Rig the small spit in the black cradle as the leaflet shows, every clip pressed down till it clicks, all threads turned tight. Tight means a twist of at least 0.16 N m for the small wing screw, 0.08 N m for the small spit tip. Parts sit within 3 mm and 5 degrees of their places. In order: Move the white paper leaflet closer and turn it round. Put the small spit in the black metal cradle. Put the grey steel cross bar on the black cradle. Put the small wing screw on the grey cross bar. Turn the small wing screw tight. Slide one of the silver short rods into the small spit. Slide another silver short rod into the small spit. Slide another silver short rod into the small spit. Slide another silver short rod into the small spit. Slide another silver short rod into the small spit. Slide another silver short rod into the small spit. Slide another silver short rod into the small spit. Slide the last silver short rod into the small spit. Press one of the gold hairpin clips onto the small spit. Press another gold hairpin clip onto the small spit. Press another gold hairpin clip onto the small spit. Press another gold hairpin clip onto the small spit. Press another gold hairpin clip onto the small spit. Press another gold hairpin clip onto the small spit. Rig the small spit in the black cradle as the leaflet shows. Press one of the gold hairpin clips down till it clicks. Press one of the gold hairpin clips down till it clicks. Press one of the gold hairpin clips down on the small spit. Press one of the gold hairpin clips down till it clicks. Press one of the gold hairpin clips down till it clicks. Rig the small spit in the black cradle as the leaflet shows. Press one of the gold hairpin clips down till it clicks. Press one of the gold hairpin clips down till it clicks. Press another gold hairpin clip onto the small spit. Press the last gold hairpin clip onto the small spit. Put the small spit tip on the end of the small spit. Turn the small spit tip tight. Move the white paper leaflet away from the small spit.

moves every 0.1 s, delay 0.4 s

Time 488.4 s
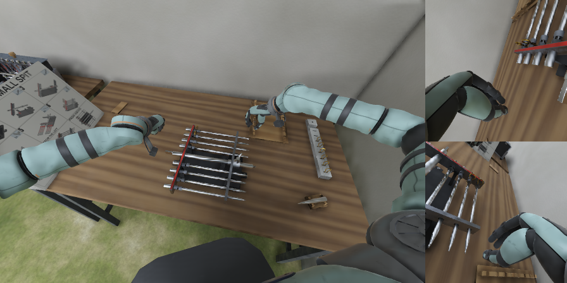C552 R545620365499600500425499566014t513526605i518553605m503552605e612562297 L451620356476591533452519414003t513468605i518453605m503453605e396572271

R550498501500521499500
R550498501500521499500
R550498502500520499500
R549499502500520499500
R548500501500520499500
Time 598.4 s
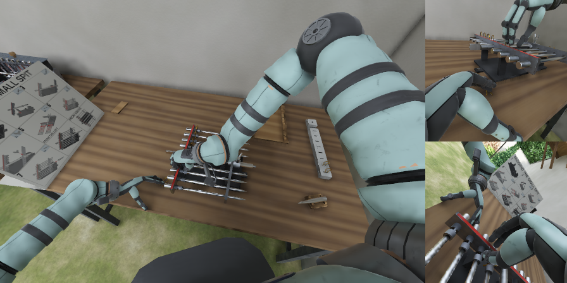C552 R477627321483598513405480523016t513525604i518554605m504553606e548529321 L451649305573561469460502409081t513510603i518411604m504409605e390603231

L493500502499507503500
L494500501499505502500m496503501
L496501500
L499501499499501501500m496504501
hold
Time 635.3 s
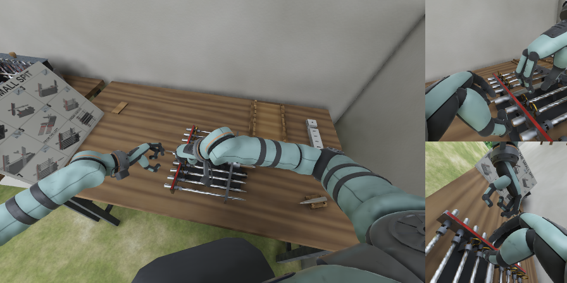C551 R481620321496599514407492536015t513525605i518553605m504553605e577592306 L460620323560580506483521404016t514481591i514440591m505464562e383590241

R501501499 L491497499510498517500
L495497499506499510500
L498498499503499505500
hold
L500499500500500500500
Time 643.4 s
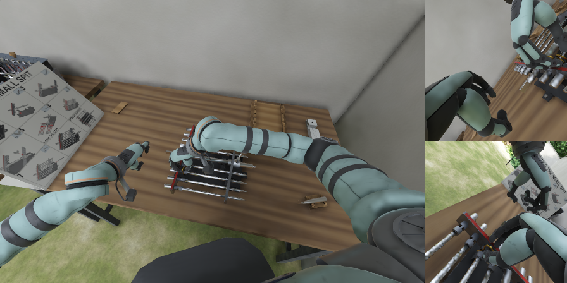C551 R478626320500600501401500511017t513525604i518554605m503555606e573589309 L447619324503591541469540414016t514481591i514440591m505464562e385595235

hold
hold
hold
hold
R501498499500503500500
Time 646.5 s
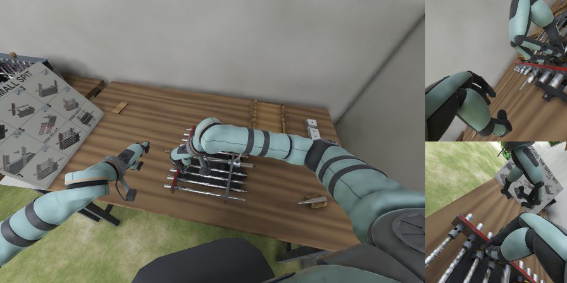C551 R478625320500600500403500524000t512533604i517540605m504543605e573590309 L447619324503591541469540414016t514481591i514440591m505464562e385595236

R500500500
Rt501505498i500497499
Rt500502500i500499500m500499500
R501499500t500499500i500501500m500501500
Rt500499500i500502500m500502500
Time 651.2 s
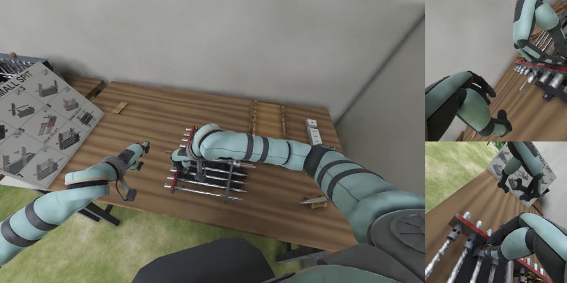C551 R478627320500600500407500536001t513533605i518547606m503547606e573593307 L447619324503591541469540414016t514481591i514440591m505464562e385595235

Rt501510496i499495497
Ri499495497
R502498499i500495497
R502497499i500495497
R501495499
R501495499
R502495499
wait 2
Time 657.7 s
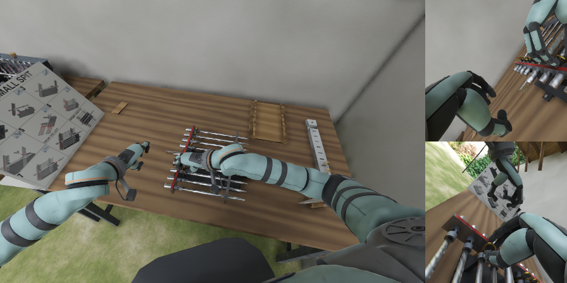C551 R478628320465593513413462533015t513525604i517554606m503553605e585605291 L447619325503591541469540414016t514481591i514440591m505464562e385595235

Rt500505500i500493500m500494500
Rt500505500i500493500m500494500
Rt500505500m500494500
Rt500505500i500497499m500495499
Rt500504499i500494498m500498499
Rt501510496i499490497m500497498
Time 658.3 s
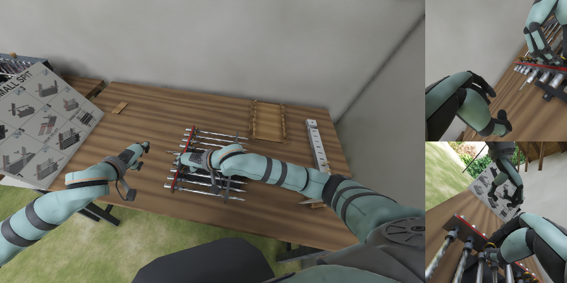C551 R478628320465593513413463533005t513530605i517548606m503548605e585605291 L447619325503591541469540414016t514481591i514440591m505464562e385595235

Rt502516493i499487495m501495497
Rt502516493i499487494m501494496
hold
Lt500502503i500497505m500500504
Lt500509510i500488512m499499517
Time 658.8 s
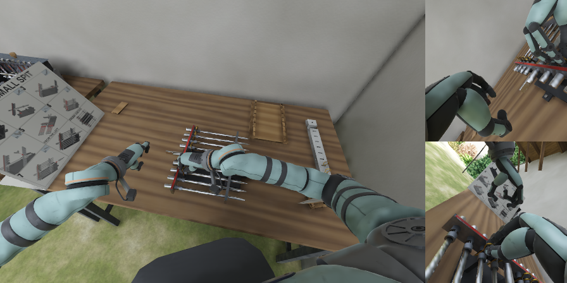C551 R478628320465593513413463533000t513533605i518545606m503545606e585605291 L447619325503591541469540414016t514481591i514440591m505464562e385595235

Lt501521513i501477513m498481535
Lt501525510i503478508m498454538
Lt500520504i504483501m499454526
Lt498511499m500463509
Lt498505498m500482500
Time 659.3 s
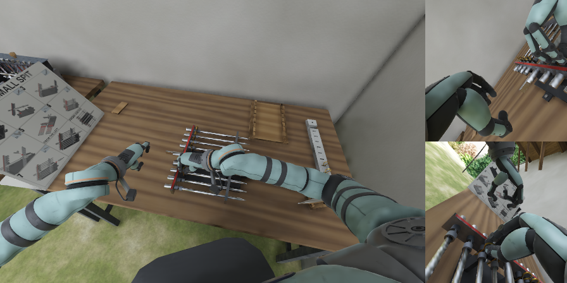C551 R478628320465593513413463533000t514534604i521544606m504545605e585605291 L447619324503591541469540414020t514483594i514436597m505464567e385595235

hold
Lt499497501i500506501m500503500
L501498498500502501500t500491501i500511501m500511500
Rt502515494i496487495 L502498496500505501500t500486501i500514501m500512500
L503498494499509502500t500487500i500512500m500512500
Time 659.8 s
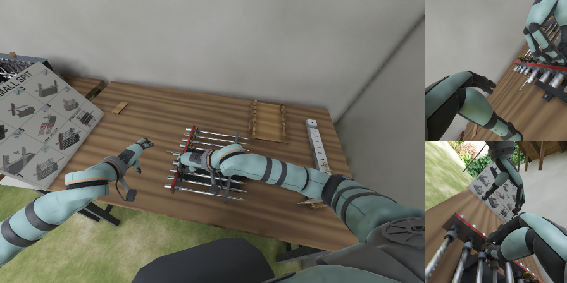C551 R478629320465593513413463533000t514534604i521544606m504545605e585605291 L447619324503591541469540414081t513509604i517411604m503414606e385595235

L505498493499512503500t500489500i500511500m500512500
Ri494486494 L506498491499515504500t500488500i500511500m500512500
L506498490498517504500t500486500i500512500m500512500
L506499489498518504500t500488500i500512500m500512500
L506499489498519504500t500489500m500511500
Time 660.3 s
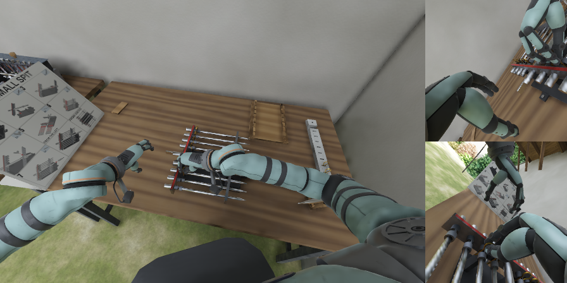C551 R478628320465593513413463533000t514534604i522544606m504545605e585605291 L448619323504591540461539416060t513497605i517425605m503424605e383592236

Rt505516493i494489494m500491496 L506498490497519504500t500497500i501506500m500505500
L507498491497518504500t500497500m500504500
Rt506515494i496494497 L507499491498518504500m500501500
Ri497492497 L507499490498518504500t500493499i500505499m500503499
L507498490498518504500t500499500i500501500m500501500
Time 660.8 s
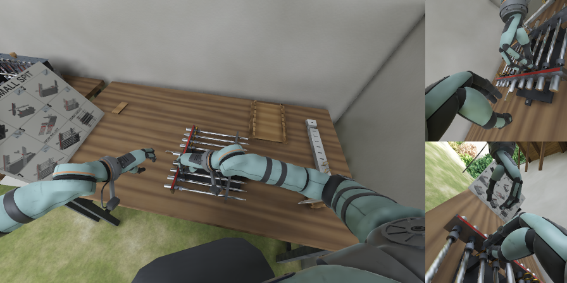C551 R478629320465593513413463533000t512535604i522539605m504546605e585605291 L451619318509593536434532433026t513481605i517442606m503442605e376578240

R502498503501501500500t507513495 L507498491498518505500t500499500e503473517
L507498491498518505500e505485514
Rt508514495m501489495 L508498490497518504500
L508498489497519504500
Rt509514495i499492496 L508498490498519504500
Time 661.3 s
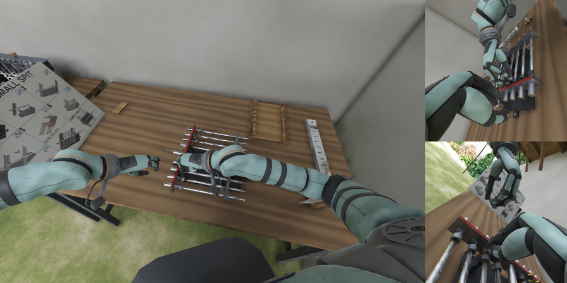C551 R478629320465593513413463533000t510537603i518538604m503547606e585605291 L455619313513595528412524459016t513475604i518447605m503446605e375560248

L508499490498518504500
L508499490498518505500
Rt506515494m501491496 L510500493498516504500
L511501496498513503500
L513502500499509503500
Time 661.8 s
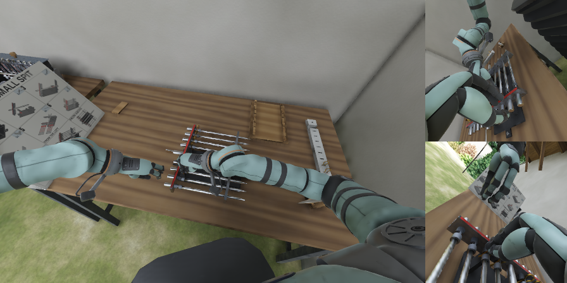C551 R478628319465593513413463533000t509537603i517538604m503546607e585605291 L458618307513597520402515491018t513476605i518446605m503446605e377556254

L514503503500504502500
L515504505500502501500
L516504506
L515504507
L513504508
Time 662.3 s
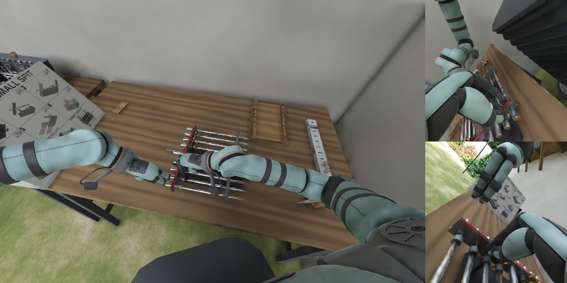C551 R478629319465593513413462533000t507535604i516537603m502545607e585606291 L463619304512598514402509518018t513476605i518446605m503446605e382558261

L509503508
L506502507
L504502505
L503501504
hold
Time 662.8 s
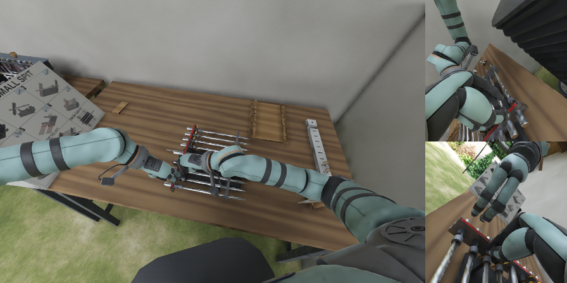C551 R478629319465593513413462533000t508535604i516537603m502545607e585606291 L470622307511598514402508520018t513476605i518446605m503446605e388561267

hold
hold
hold
hold
L502499501
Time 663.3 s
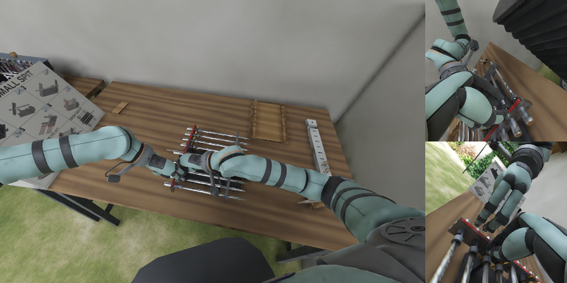C551 R478629319465593513413462533000t508535604i516537603m502545607e585606291 L471624310511598514402508519018t513476605i518446605m503446605e389563269

hold
L502499501
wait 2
Rt505512496i501494498m501494497
Rt502504499i500498499m500498499
Rt500499500i500501500m500501500
Rt499498500
Rt500498500i499502501m500501499
Rt501497500i499503501m500502499
Rt502494500i499508501m500505499
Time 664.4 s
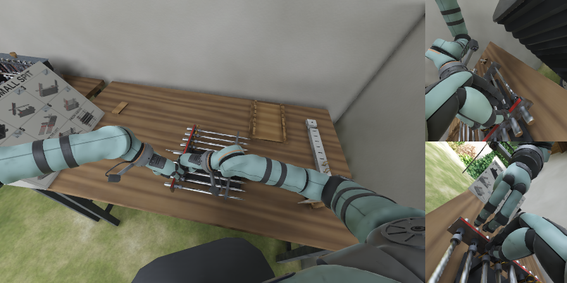C551 R478628319465593513413462533000t508535604i517537604m502547607e585605291 L471624310511598514402508519018t513476605i518446605m503446605e389563269

Rt504490500i499519501m501509498
Rt505492501i500523501m501506499
Ri501525501
Ri501525502
Ri502526503
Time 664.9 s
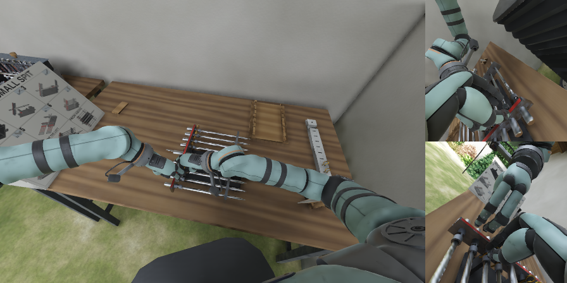C551 R478628319465593513413462533001t507531604i516538604m502551606e585605291 L471624310511598514402508519018t513476605i518446605m503446605e389563269

R499499504t501500500i501515502m500499500
Ri500495502 L500498499
Ri500489502
Ri500489501
hold
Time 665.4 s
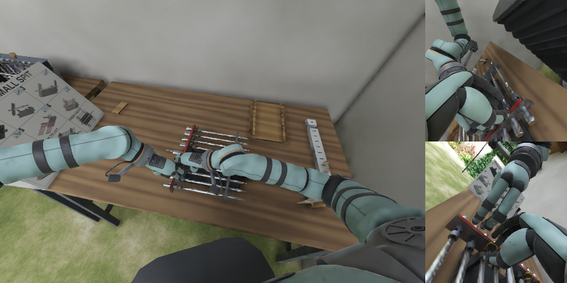C552 R478628320465593513413463533024t512524605i518565603m503555605e585605291 L471624310511598514402508519018t513476605i518446605m503446605e389563268

Ri500497500
hold
R499499500
hold
hold
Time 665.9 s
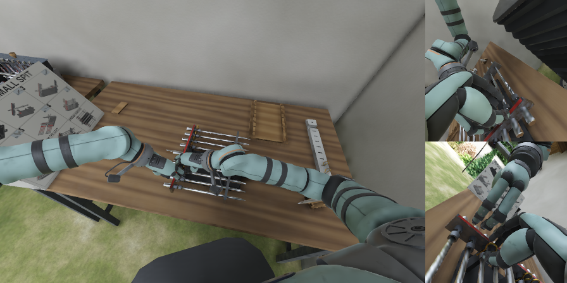C551 R478628320465593514413462533018t512524604i518556605m503554605e585605291 L471623310511598514402508519018t513476605i518446605m503446605e389562268

R500498499
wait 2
R500498500501500501500 L500500499e501498502
R500497500501499503500 L500502500
R501496499502499505500 L500504500
R501495500503499507500 L500505499
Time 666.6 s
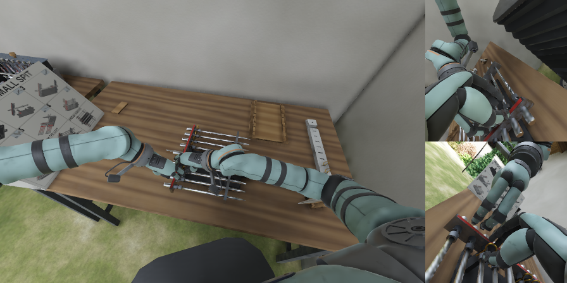C552 R478628320465593514413462533018t512524604i518555605m503554605e585605291 L471623310511598514402508519018t513476605i518446605m503446605e389562268

R500494500503499508500 L500506499
R499495500503499507500 L500507500500501500500
R498497500502500505500 L500507500
R498499500501500504500 L500506500
R497500500 L499504500
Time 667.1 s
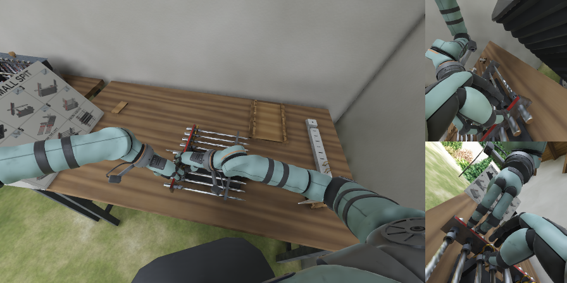C552 R478627321458589516416455531018t512524604i518555605m503554605e587605289 L471625310511598514402508519018t513476605i518446605m503446605e389563268

R496500500 L499502499
R496501501 L500500499
R496502501
R495501501
R496501501t501504500
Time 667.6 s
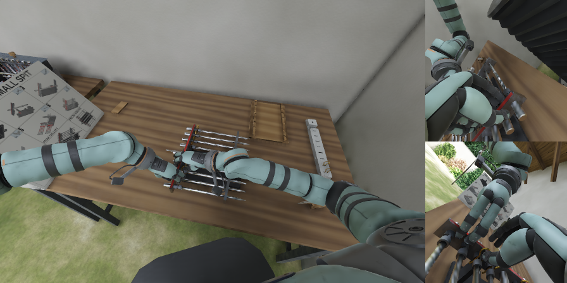C552 R477626321450585518420447529018t512524604i518555605m503554605e587607287 L471629310511598513402508520018t513476605i518446605m503446605e390566268

Rt501506499
R497501500t501507499
Rt501508499
Rt501509499
Rt501510499
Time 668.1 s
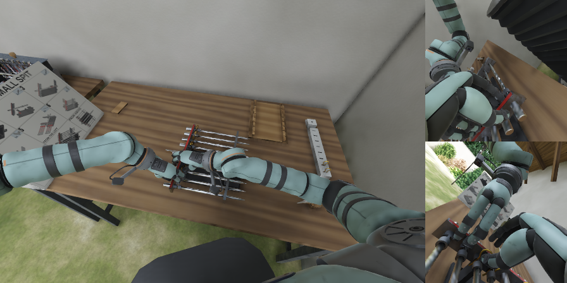C551 R475626322450585518420447529022t512519605i518555605m503554605e585607288 L471630311511598513402508520018t513476605i518446605m503446605e390566269

Rt501511498
Rt501511498 L498499499
Rt501512498 L496499498
Rt501512498
Rt501513497
hold
Rt501514497
Rt501514497 Lt500498500i500503500m500503500
Rt501515497 Lt500495500i500506500m500505500
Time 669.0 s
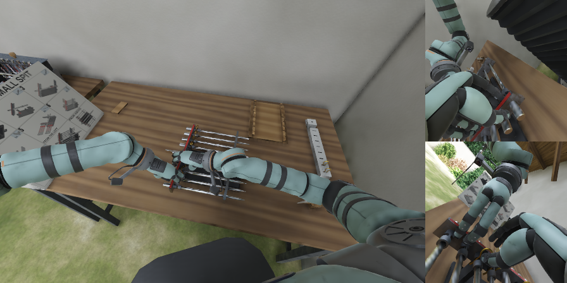C551 R475627322450585518420447529021t513521605i518555605m503554605e585607288 L470630310511598513402508520018t513476605i518446605m503446605e389566268

R495499500t501515496 Lm500505500
Lt500495500i500506500m500506500
Rt501516496 Lt500495500i500506500m500506500
Lt500495500i500503500m500506500
Rt501517496 Lt500499500i499503499m500502499
Rt502517495 Lt501487495i499510496m500505497
Rt502518495 Lt503474487i498519491m501509494
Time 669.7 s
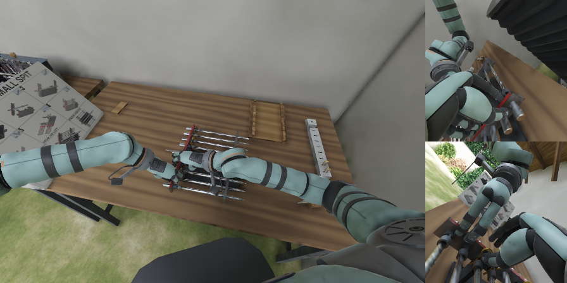C551 R475627322450585518420447529021t512521605i518555605m503554605e585607288 L470630310511598513402508520008t513472605i518451606m503451606e389566268

Lt505466479i498525486m501513492
Rt502518495 Lt505467481
R495498500t502519495 Li498526486m501514493
R495497500
R495497500 Lt505467481i498525486
Rt502520494
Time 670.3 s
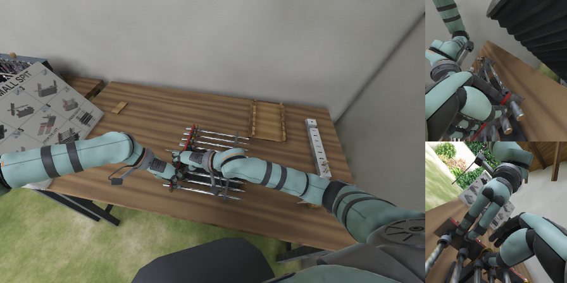C552 R475627322451585518420447529020t512522605i518555605m503554605e585607288 L470630310511599513402508520002t513468604i518454606m503453605e389566268

R495497499
Rt502521494
hold
Rt503522493
hold
Rt503523493
Rt504523493
R496497500
R497497500t504523492
R498496499
R499496498t503523492
R500496498
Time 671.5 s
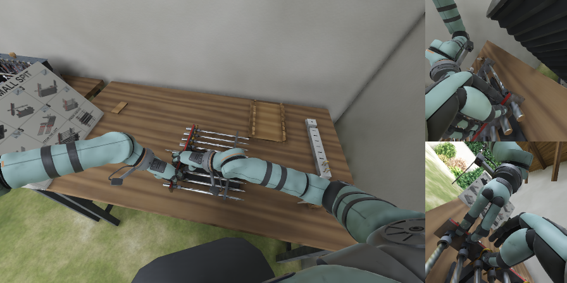C552 R475626322451585518420447529020t512522605i518555605m503554605e585607288 L470630310511599513402508520002t512468604i518454606m501454605e389566268

R500496498
R499497498t502516494 Lt504467481m504514492
R499497499t502513495
Rt501510496
Rt501508497
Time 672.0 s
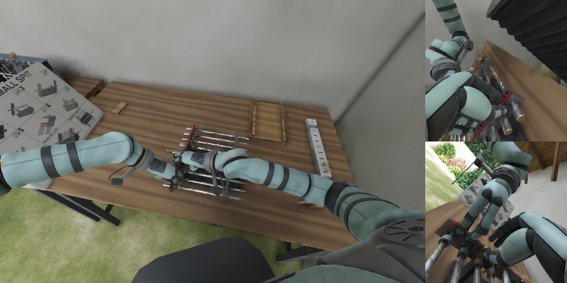C552 R476626321450585518420447529013t514529603i518555605m503554605e586607287 L470630310511598513402508520002t512468604i518454606m501454605e389566268

Rt500506498
Rt500505498
Rt499501500i500498500m500498500
R498498499t499498501
R500499499500500499500t499498501
R500500499499501497500t499498501
R500501499498502494500t499497501
R499501498497502492500t499497501
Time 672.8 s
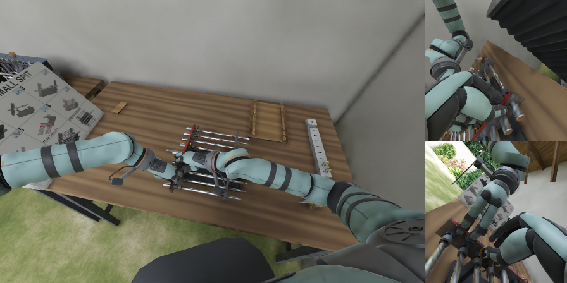C552 R477626321450585518420447529010t514531603i518554606m503554605e587607287 L470630310511598513402508520002t512468604i518454606m501454605e389566268

R498502498497503491500t500497500
R499502498497503493500t500498500
R499500499498502495500
R499499499 Lt504467481i498526485m503515491
R499499499500500499500
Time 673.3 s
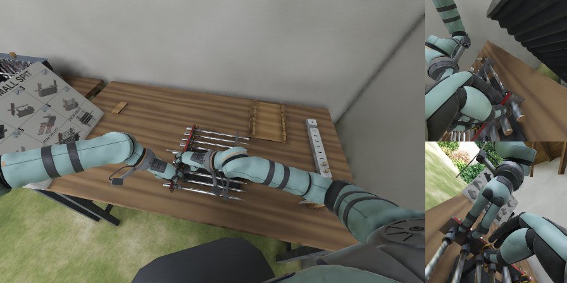C552 R478627321459590516416456533012t513528604i518553605m503553605e586607288 L471630310511598513402508520002t512468604i518454606m501454605e389566268

hold
Lm500513493
hold
hold
R499499498
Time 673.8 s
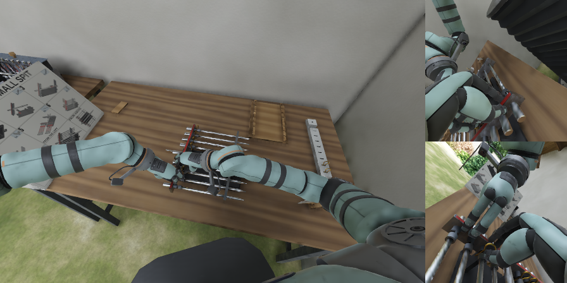C552 R478628320465593515415462536014t513526604i518553605m503553605e584607289 L471630310511598513402509520001t512468604i518454606m505454605e389566268

hold
hold
hold
Rt500505500i500494500m500495500
hold
Ri500494500m500495500
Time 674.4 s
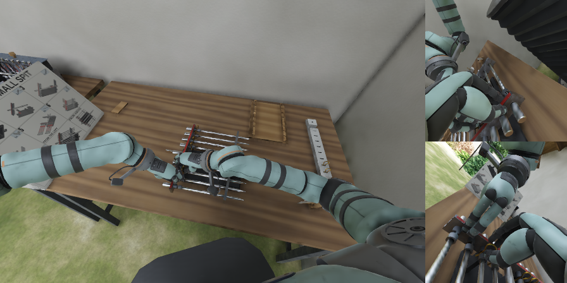C552 R478628320465593515415462536014t513526604i518553605m503553605e583607289 L471630310511598513402508520001t512468604i518454606m507454605e389566268

Rt500504500i500493500m500495500
Rt500504500m500495500
Rt500504500i500499499m500499500
Rt500504500i499500499
R500498499t501511496i498488496m501494497 Lt505467481
R500496499t503523488i498479490m501489494
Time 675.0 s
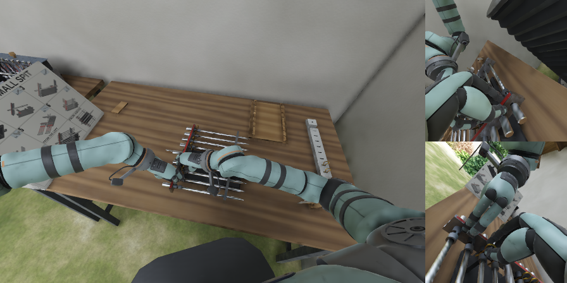C552 R478628320465593515415462536003t513531604i518547606m503547606e583607289 L471630310511598513402509520001t512468604i518454606m507454605e389566268

R500495499t505534479i497471484m501485492 L498500500
R500493499t505533479 L498501499
R500491499i498476486 L498501499
R500490499
R500489498 L498502499
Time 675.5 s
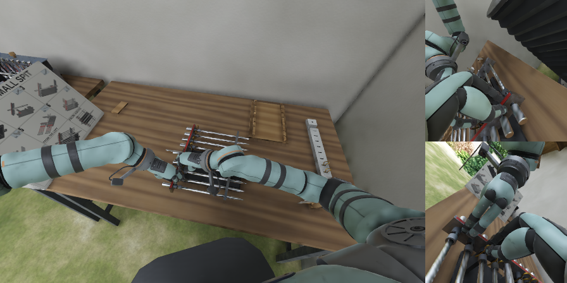C552 R478627320465593515415462536000t512534604i517544606m504545605e583607289 L471630310511598513402509520001t512468604i518454606m507453606e390566268

Lt505468481m498514492
hold
hold
Lt506467481i498525486m503513493
Rt505531481i497475485
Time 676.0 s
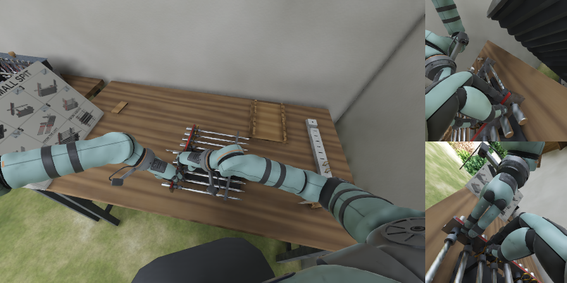C552 R478627320466593515414463536000t513535604i518542605m503544606e583607289 L471630310512598513402509520001t513468604i518454606m507453606e390566268

hold
R500498500t505529483i497476487m501487493 Lt505469483i498524487m504512494
R500499500500499500500t503523488i498480490m501490494 Lt504476488i498519490m503509495
R499499500500497500500t502518492i498483492m501492495 L498501500t503481492i499516493m502508496
R499500499500494500500t502514494i498487494m501493496 L498500499t502485494i499514494m500507497
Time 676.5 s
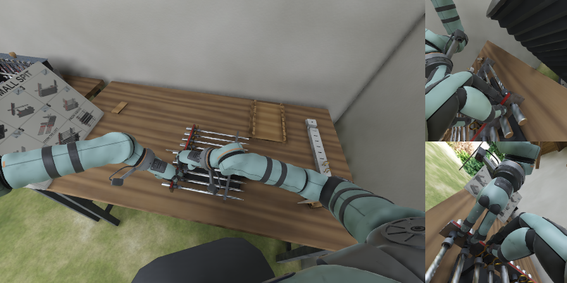C551 R478625320465593515415462536000t513536603i518543606m503545606e583606290 L471630310511598513402509520001t512468604i518454606m500454605e390566268

R500501499500492500500t502512495i499488495 L498499499t501487495i499512495m501506497
R500501500500491500500t502511496i499491496m500494497 Lt502489496i501512495
R500500500500491500500t502510496i497493497 L498499499t501492498i498509497m500505498
R500500500500493500500t503507498m500494497 Lt500497499i500503499m500502499
R500500500500496500500t503505499i498497499m500495498 Lt499500500i501500500m499500500
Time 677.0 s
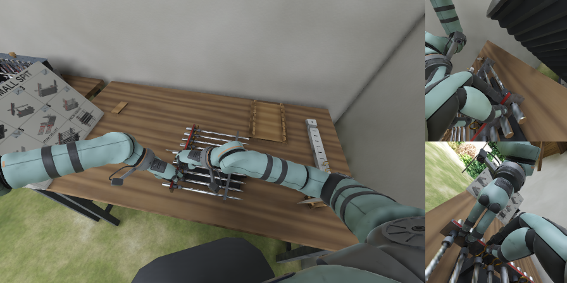C552 R478625320465593513413462532000t512535604i518541605m504545606e584604292 L470630310511598513402508520002t512468604i516453606m503453606e389566268

Rt501502499i500498499m500498499 Lt500501500i501499500m500499500
Rt501500500i501500500m501500500 Lt500502500i500499500m500499500
Rt501499499i501501500m500501499 Lt500503500i500498500m500498500
Rt501499500i501503501m500502500 Lt500505500i500495499m500495499
Rt501498500i501504501m500502499 Lt500505500i499493498m500494498
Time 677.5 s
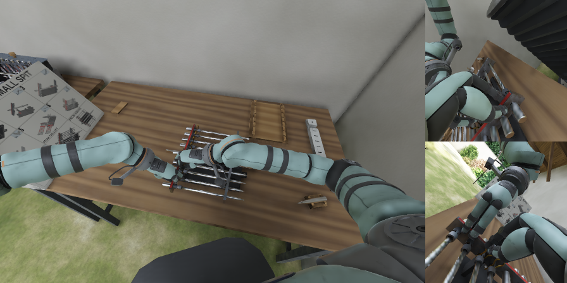C552 R478626320463592508410462519000t511536603i519539604m504546606e587597298 L470630310511598514402508520005t513469604i518452606m503451606e390566268

Rt501495500i501507501m500505500 Lt500504500
Rt502493501i501515501m500507499 Li499497499m500498500
Ri500512501m500505500 Li500501500m500501500
Ri500512500m499502499
Ri498507500m499499500
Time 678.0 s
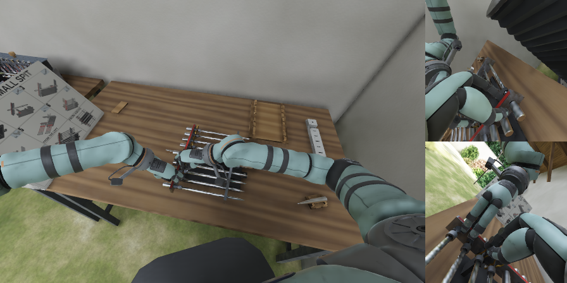C552 R478626320463593508409462519000t510533603i519538604m504549606e587597298 L470630310511598513402508520014t513473604i518447606m503446606e390566268

Rt501499500i499503500
Ri499501500m500498500
hold
hold
hold
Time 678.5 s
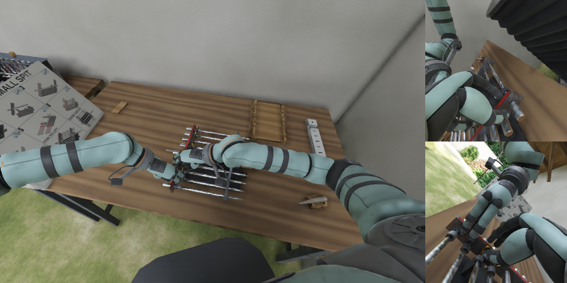C552 R478626320463593508409462519014t512527604i519552605m503554605e587597298 L470630310511598513402508520018t513475604i518445605m503445605e390566268

hold
L501498499
L502498499
hold
hold
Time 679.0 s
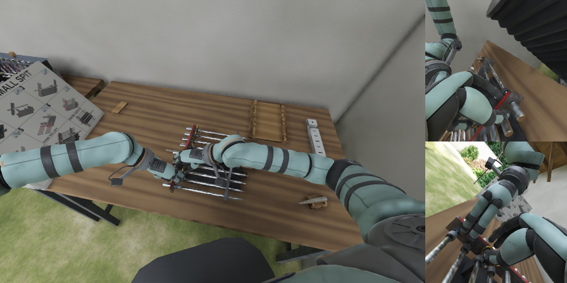C552 R478626320463593508409462519013t513526604i518553605m503552605e587597298 L470630310511598513402508520017t513476604i518445605m503445605e390566268

hold
R501496499 L500496498
R501493499 L500492498
R500489499 L500486499
R500485500 L500482500
